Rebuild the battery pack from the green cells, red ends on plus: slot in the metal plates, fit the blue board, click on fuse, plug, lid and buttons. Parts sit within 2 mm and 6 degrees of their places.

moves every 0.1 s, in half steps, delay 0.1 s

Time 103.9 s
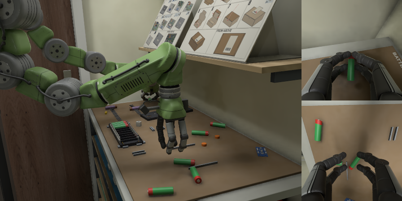C514 R509584434500600500468500595025t518480646i518520647m482520646r482479647e435543437 L493596640492570571599500511000t518507646i518491646m482482647r482516646e431533561

Li500505500r500501500
Lt500496498i500505497m500506498r500495498
Lt500498500i500504500m500505500r500496501
Li500503500m500501501r500500501
Lt500496499i500506498m500504499r500497499
Lt500496498
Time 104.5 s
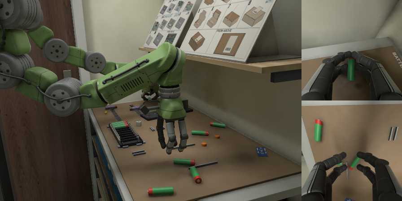C514 R509584434500600500468500595025t518480646i518520647m482520646r482479647e435543437 L493596640492569571599500511000t518506648i518493648m482483647r482515647e431533561

Lt500494498i500508497m500506498r500494498
Lt500494498i500508497
hold
Lt500495497
Li500507496
L498494499t500496498i500507497
L497488497t500496498
L493474492r500495498
L489464481500498500500i500506497
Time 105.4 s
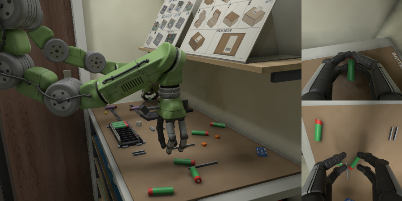C514 R509584434500600500468500595025t518480646i518520647m482520646r482479647e435543437 L493596640492570571599500511000t518505647i518493647m482484647r482514647e431533561

L477466456500496500500t500496498
L465474428500492500500t500497498
L454484404500490500500
L448488389500488500500
L443496382499488502500i500505498
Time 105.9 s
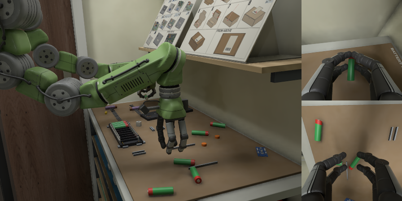C514 R509584434500600500468500595025t518480646i518520647m482520646r482479647e435543437 L488589629490570571599500514000t518505647i518493647m482484647r482514646e422539552

L443498380499488502500
L443502380502486501500
L446506385502486501500t500497498
L450510396500488503500
L458512412499490502500
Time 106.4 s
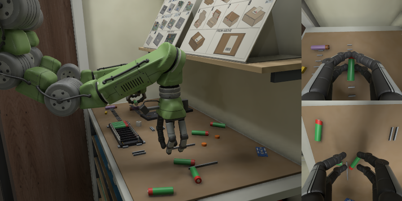C514 R509584434500600500468500595025t518480646i518520647m482520646r482479647e435543437 L472588596483570570597499525000t518506646i518493647m482484647r482514646e407544538

L466518434500492500500
L477526456500494500500
L486528476i500504498
L493524489
L497516497
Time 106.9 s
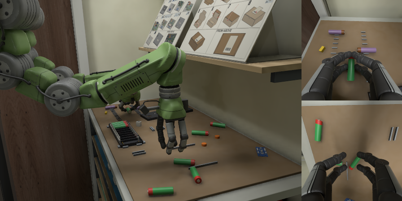C514 R509584434500600500468500595025t518480646i518520647m482520646r482479647e435543437 L465593580479570569595500530000t518506646i518493647m482484647r482514646e401546534

L498512499t500498498
L497504500500498500500t500503499i500499499m500503498r500498499
Lt500511501i500490501m500499500r500502500
Lt500516501i500483501m500496500r500505500
L500498500m500496500r500505500
